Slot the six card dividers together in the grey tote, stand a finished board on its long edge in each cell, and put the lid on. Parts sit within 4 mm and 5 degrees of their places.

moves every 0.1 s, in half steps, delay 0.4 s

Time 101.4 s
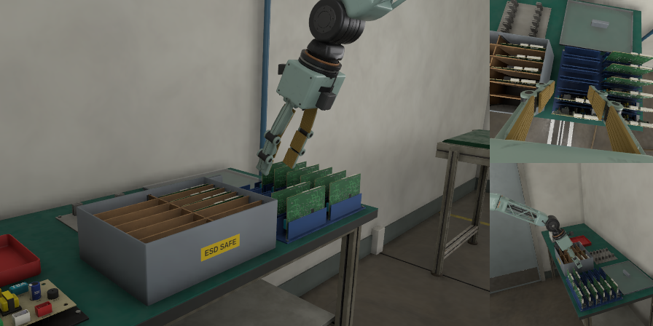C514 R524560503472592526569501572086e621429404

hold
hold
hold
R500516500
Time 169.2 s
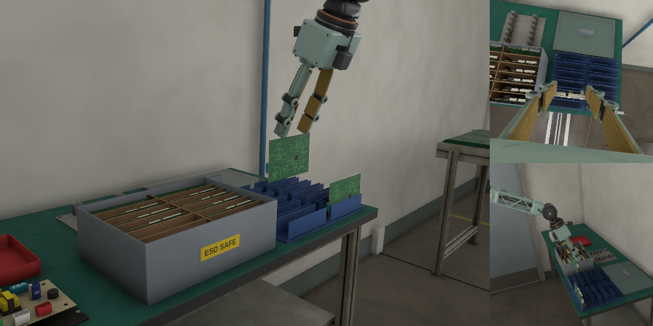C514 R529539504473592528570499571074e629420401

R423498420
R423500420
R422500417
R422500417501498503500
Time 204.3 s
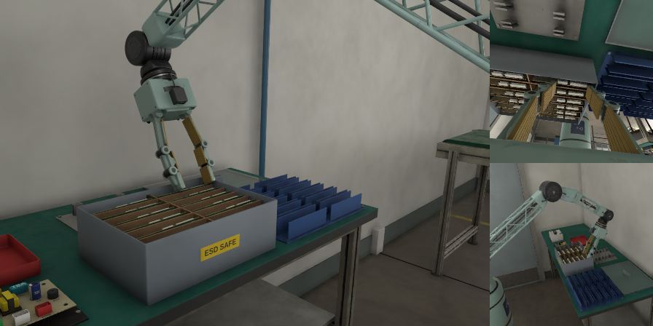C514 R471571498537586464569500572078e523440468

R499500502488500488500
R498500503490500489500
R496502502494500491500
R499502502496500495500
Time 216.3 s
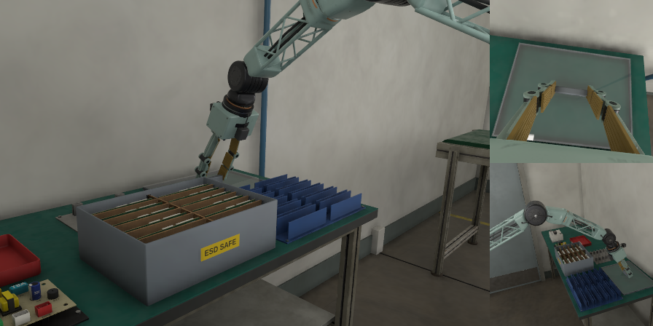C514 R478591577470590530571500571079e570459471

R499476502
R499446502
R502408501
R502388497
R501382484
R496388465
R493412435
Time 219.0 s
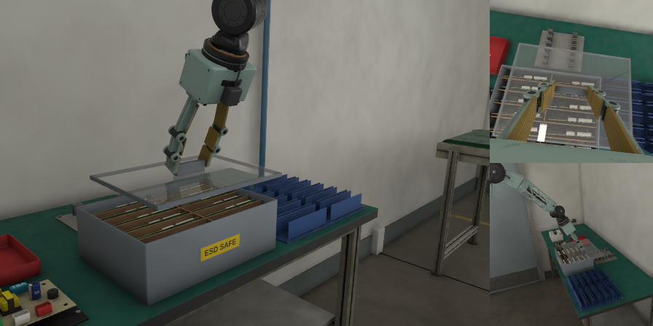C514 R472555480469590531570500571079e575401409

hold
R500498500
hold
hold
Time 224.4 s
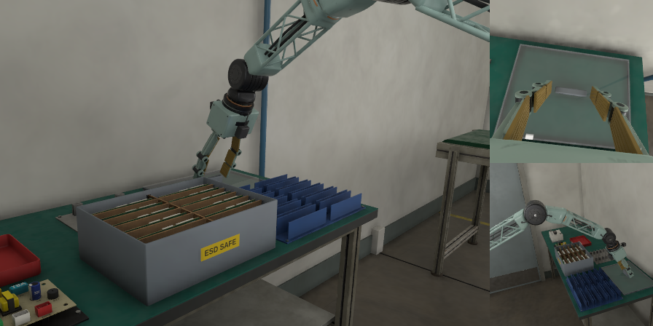C514 R478588577469590530570500571099e570458471

R491438445498498499500
R486464412498498496500
R484486392
R484498385496500495500
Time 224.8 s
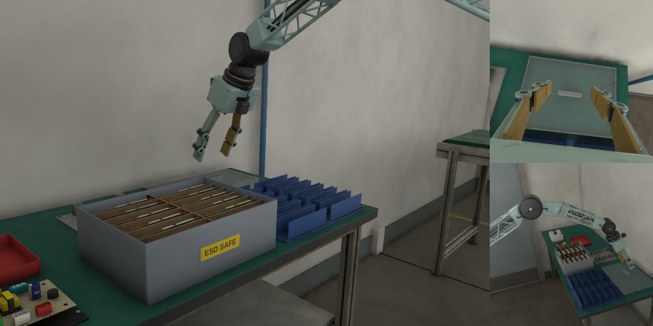C514 R478570577469590530570500571099e573449467

R485504383494498494500
R484502385493498493500
R484502385493498493500
R484502385
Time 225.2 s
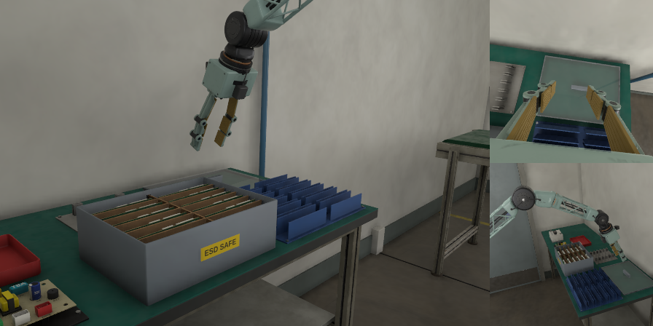C514 R475560562470591530569500572080e573436457

R484502385493498493500
R484502385
R483502386491498495500
R485502399493500496500
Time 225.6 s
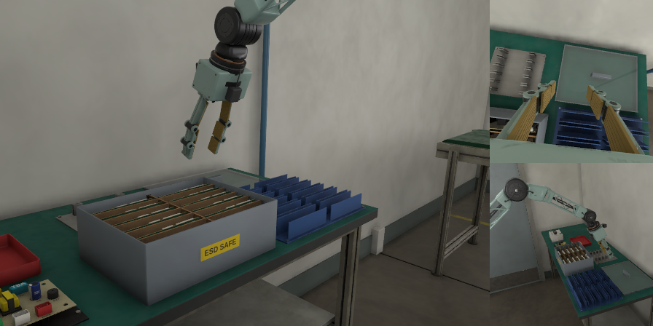C514 R472561538472592528569499572080e571425444

R489502425493500496500
R493502454
R497500482495498497500
hold
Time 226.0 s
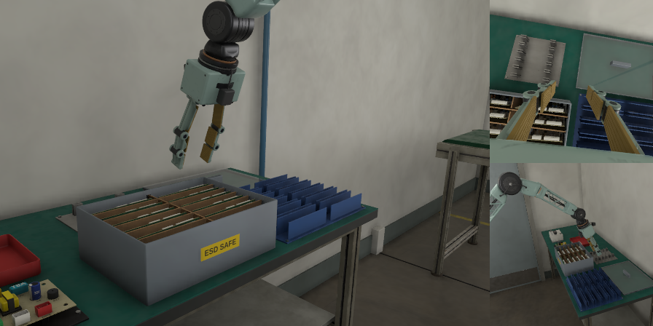C514 R469561514474593525568499573080e569418431

hold
hold
B497500500
B488500500
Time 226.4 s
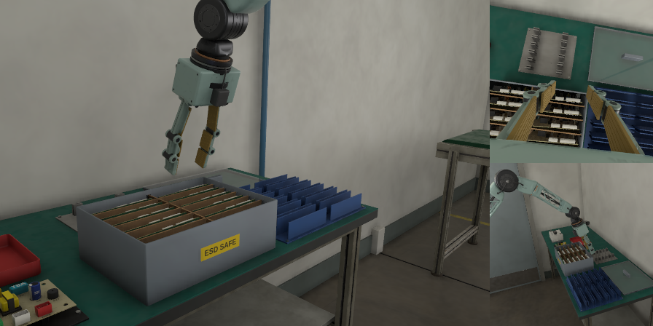C514 R468561502476594523568499573080e567415426

B475500500
B461499500
R501498498 B450499500
B443499500
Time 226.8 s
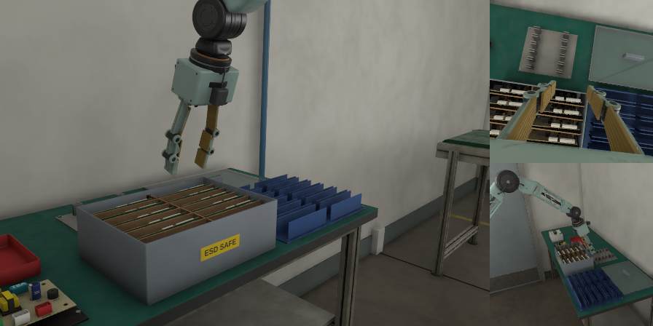C514 R468562503477595522568500573080e567416426

B440499500
B439500500
B442500500
B449499501
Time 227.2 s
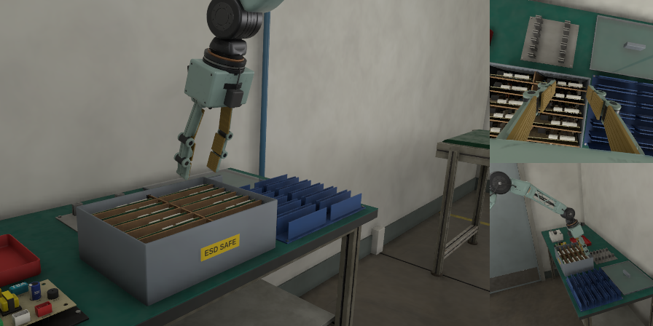C514 R478562493477595522568500573080e577416417

B459499500
B470500500
B483500500
hold
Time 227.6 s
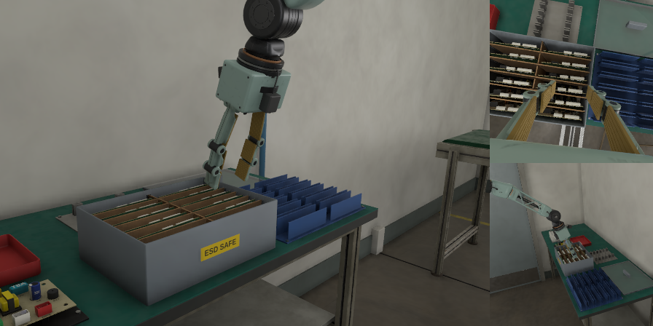C514 R496561475477595522568500573080e595416399

hold
hold
hold
hold
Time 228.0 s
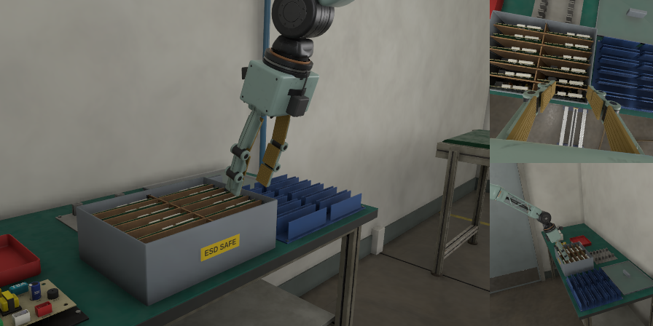C514 R506561465476594522568500573080e605416389

hold
R499516497504500505500
R499534497506500509500
R499540497506500506500
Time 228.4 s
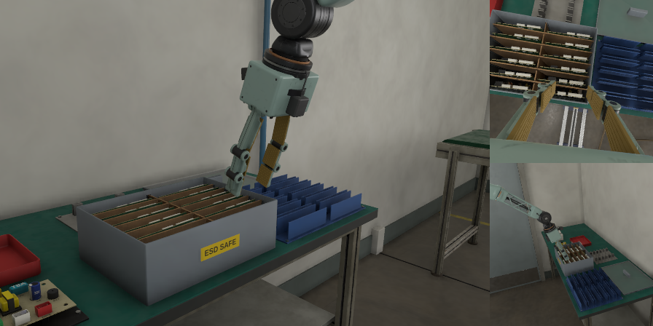C514 R505562466476595522568500573080e605416390

R500534500
R500526500
R502522501
R501514498
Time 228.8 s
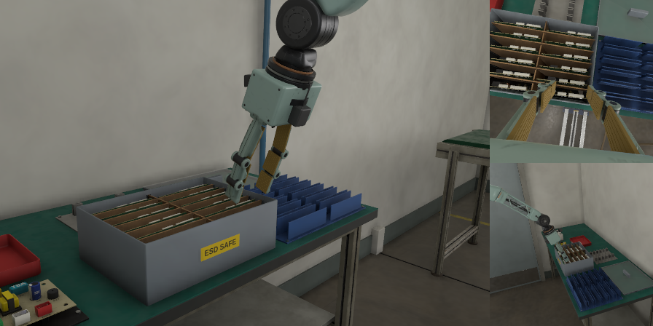C514 R505566465473593525568500573080e605416390

hold
R500500500
R500500500500500500486
hold
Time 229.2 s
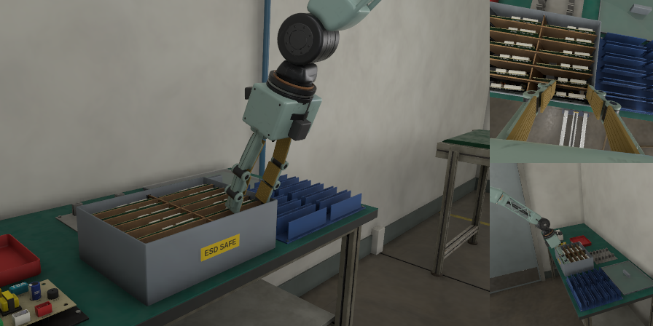C514 R505571465473593525568500573080e603418391

R500500500
hold
hold
hold
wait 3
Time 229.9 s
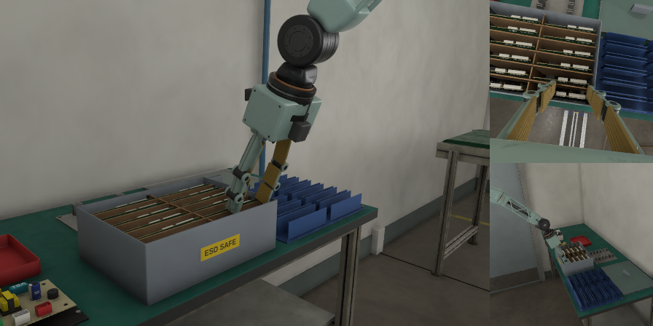C514 R505571465473593525568500573080e603418391

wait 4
R499500502
hold
hold
hold
R500496500
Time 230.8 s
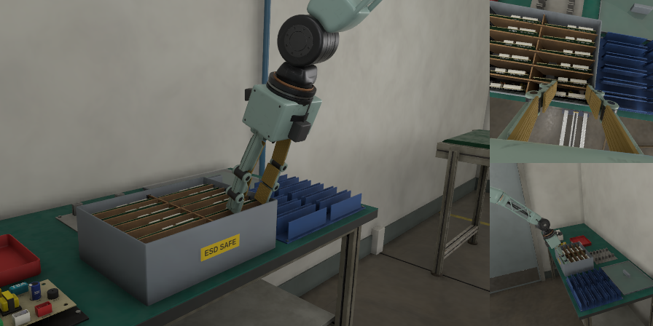C514 R505571465473593525568500573074e603418391

R500490500502500501500
R505484496506500506500
R509482489508500510500
R508490491508498510500
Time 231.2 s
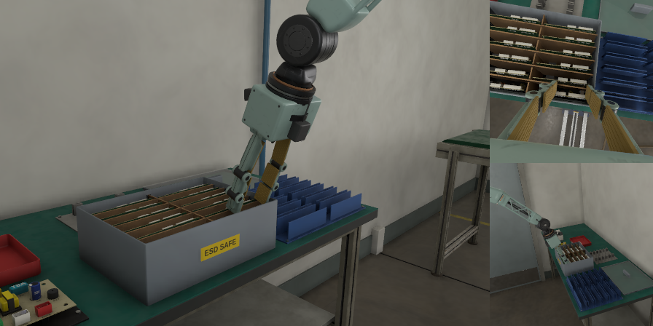C514 R505571465473593525568500573074e603419391

R502500497504498505500
R499510502502498501500
R499512502
R500510500502498501500
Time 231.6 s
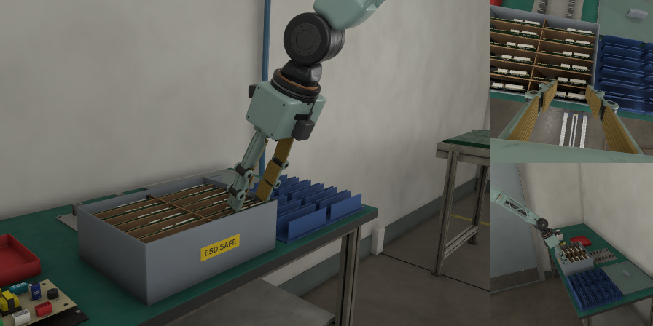C514 R506569465470591528568500573074e605415389

R500510500
R500504500501498503500
hold
hold
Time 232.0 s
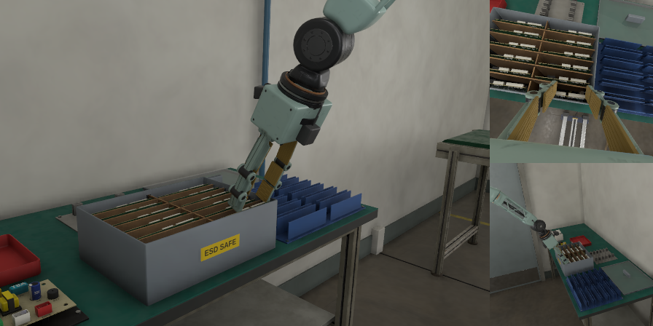C514 R506570464467590530567500574074e605415388

hold
R500502500500500500510
R500502500500500500504
hold
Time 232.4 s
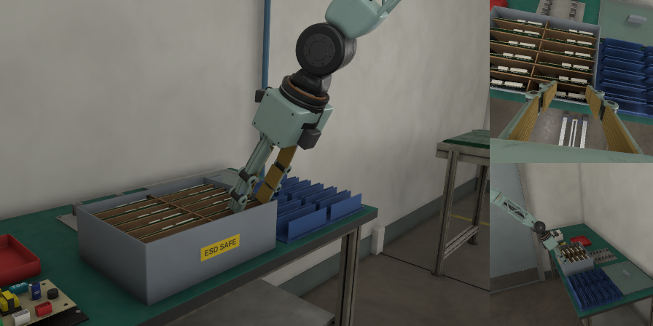C514 R506571464466589530566500575074e605415389

hold
R500498500
R500496500
R500490500
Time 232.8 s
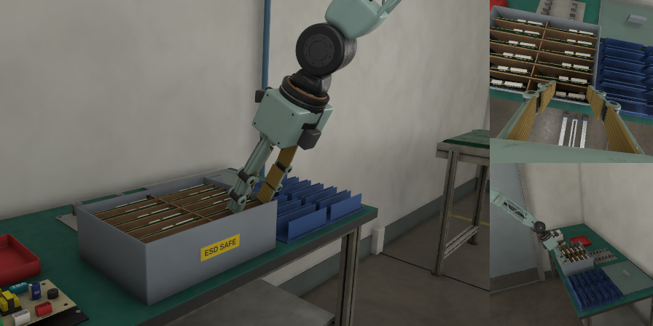C514 R506571464466589530566500575080e605415389

R500476500
R497462505
R488450523500502500500
R479452546498504499500
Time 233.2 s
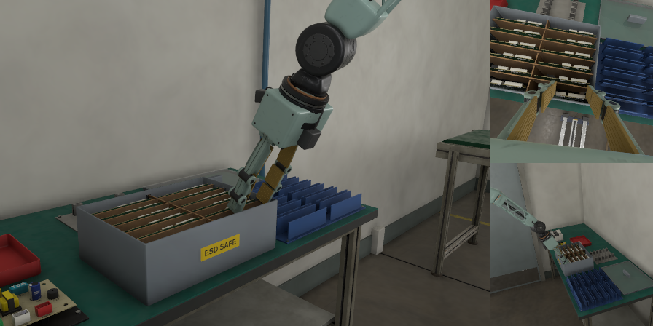C514 R506571464466589530566500575078e605415389

R469466566497506498500
R466486575496506495521
R469500566
R481502547500504500500
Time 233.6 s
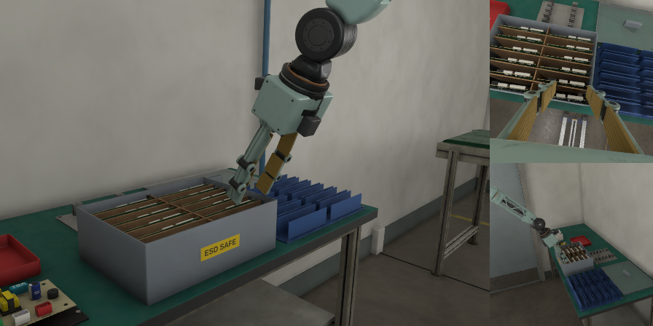C514 R505564466466589530566500575078e607413388

R492500521
R496500507
hold
hold
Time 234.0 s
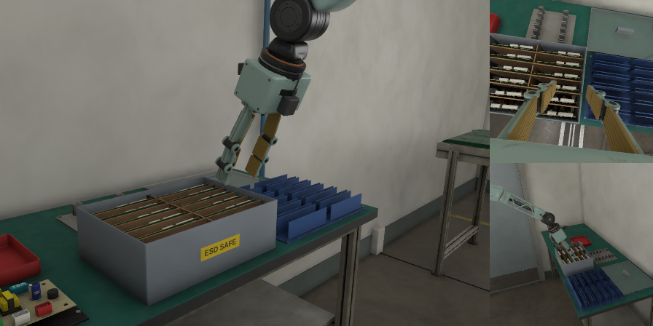C514 R499560480470591528569500572078e604420395

hold
hold
R505502522
R508504547
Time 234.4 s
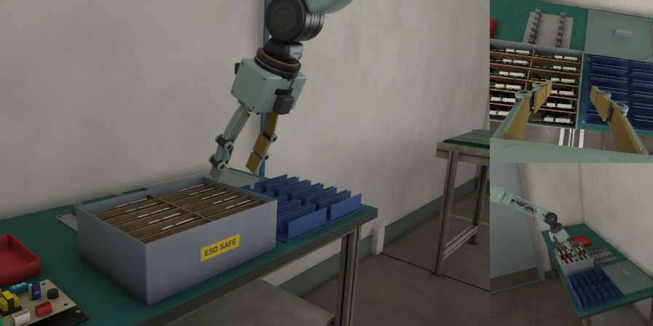C514 R498559482470591529570500571099e603422396

R514506577
R517504595500500500500
R521502607
R520506609
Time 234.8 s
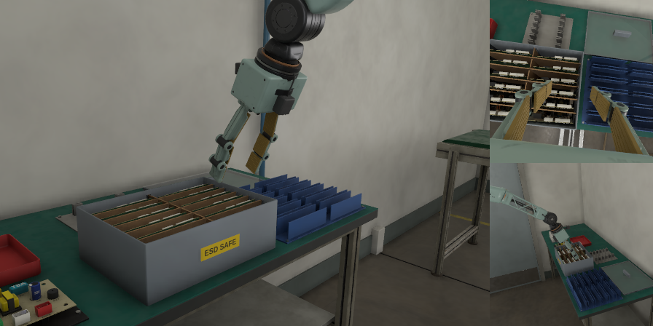C514 R498559484470591530570500571099e603422397

R518504608
R520504609
R521504607
R520504609
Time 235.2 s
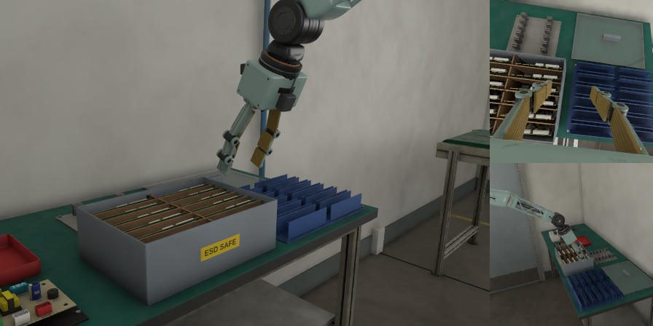C514 R501560502471591529570500571099e605430407

R518506608
R516506599
R515504579
R510504556
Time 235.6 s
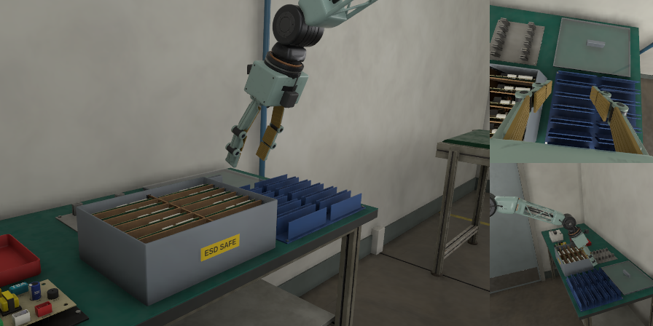C514 R505561524471591528570500572099e606441420

R504502528
hold
R498498499
hold
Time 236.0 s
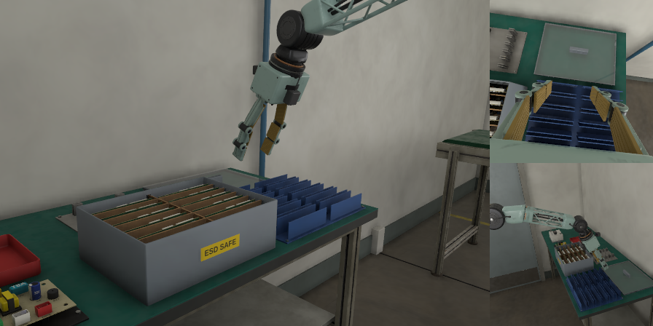C514 R509562544471591528570501572099e607456432

R500500500 B502500500
B508500500
B520500500
B535500500
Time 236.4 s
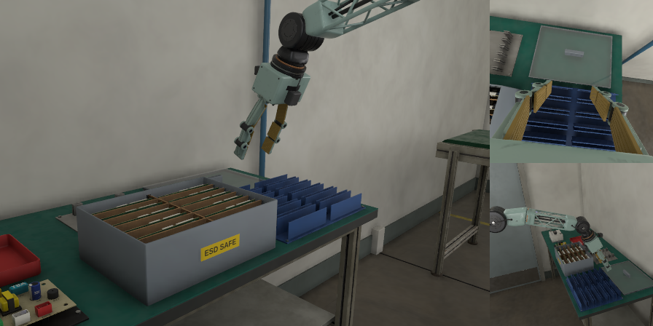C514 R509562548470591529570500572099e608459434

B548501500
B556501500
B559501500
B557501500
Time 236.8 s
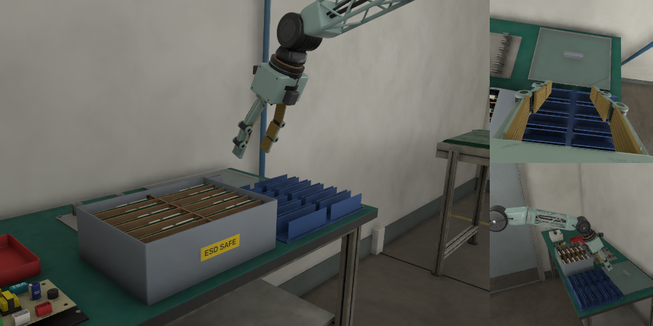C514 R507562550470590530570500571099e606458436

B551500500
B541500500
B529501499
B514500500
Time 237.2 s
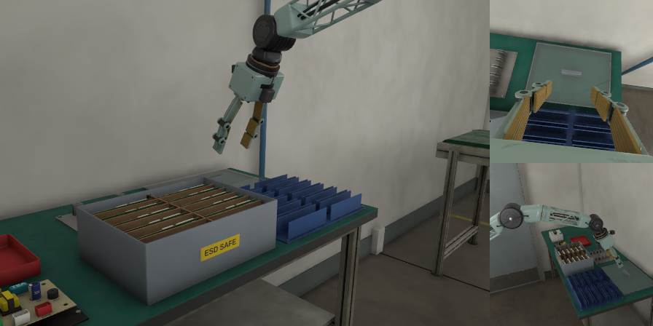C514 R492562565470591530570500571099e590458451

hold
hold
hold
hold
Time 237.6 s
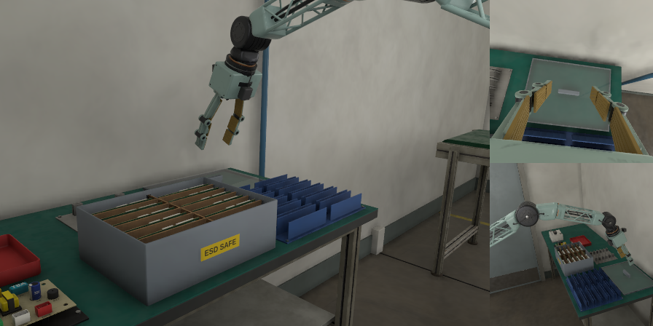C514 R478562578470591529570500571099e577459464

hold
R500522500
R498548499
R497582498
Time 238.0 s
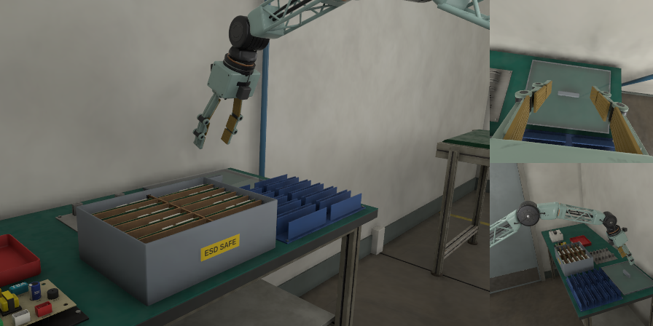C514 R478562578470591530570500571099e577458464

R498594496
R498594496
R498578499
R501558498
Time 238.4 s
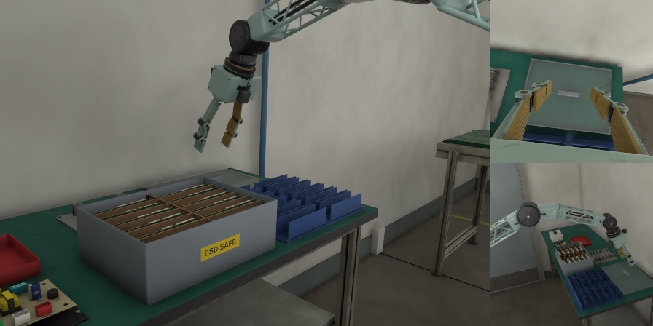C514 R478567578470591529570500571099e576460465

R500546500
R500524500
hold
hold
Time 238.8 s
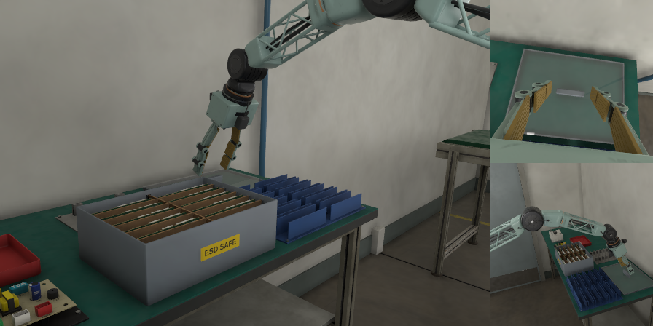C514 R478585578470591529570500571099e574467467

R501500498500500500471
hold
R500500500
hold
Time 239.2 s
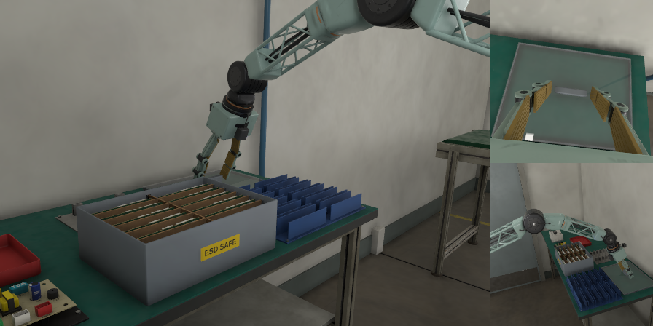C514 R478591578470591530570500571099e573470468

hold
R500500500
hold
hold
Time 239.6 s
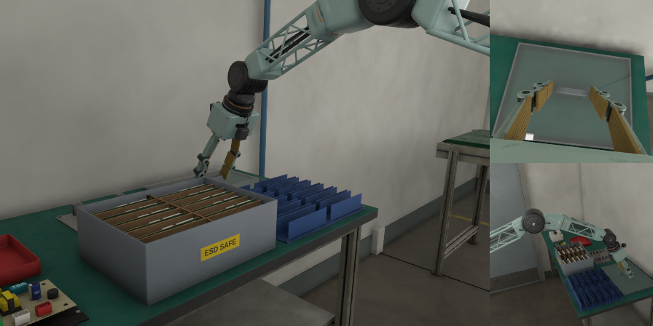C514 R478591577470591530570500571088e573470468

hold
hold
R501500498
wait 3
R500474500
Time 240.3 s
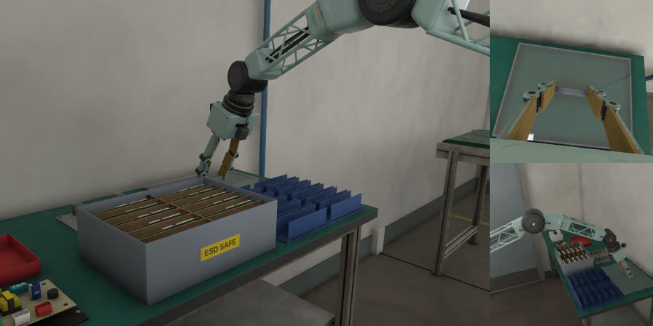C514 R478591577470591530570500571079e573470468

R500446500
R500408500
R499388497
R499382483
R499388464
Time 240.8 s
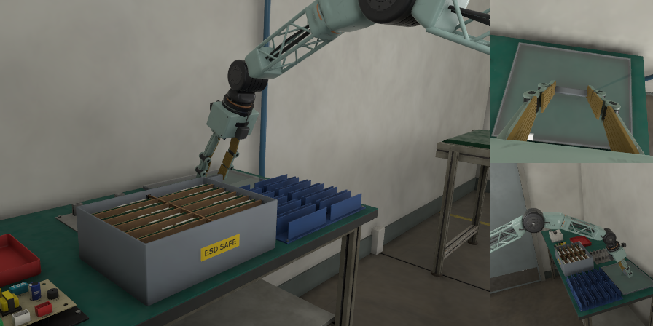C514 R478588577470591530570500571079e573469468

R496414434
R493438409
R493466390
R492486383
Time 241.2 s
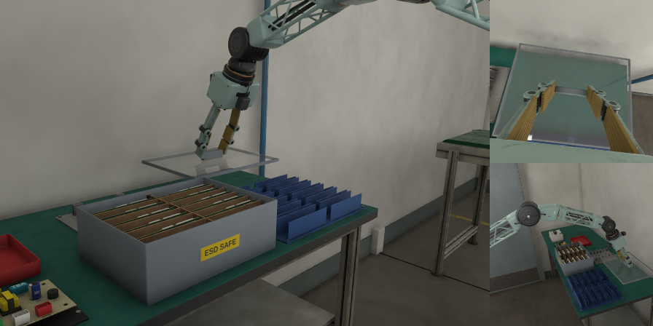C514 R478566575470591530570500571079e576459464

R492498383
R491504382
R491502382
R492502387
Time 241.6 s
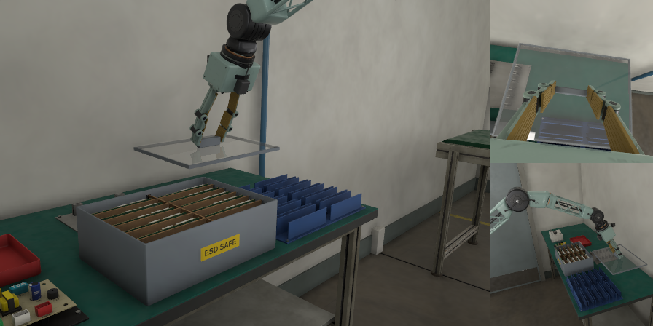C514 R476555556469590531570500571080e578439451

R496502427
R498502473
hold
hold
